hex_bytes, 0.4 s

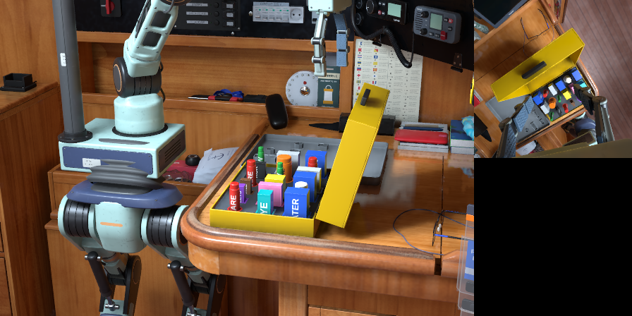R 206 355 1597, 5 100 -2, -55 1 -84, 97. Base. Camera 720, 0 34 94, 100 1 0

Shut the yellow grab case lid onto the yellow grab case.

A476538E380D8224A14CF800800800
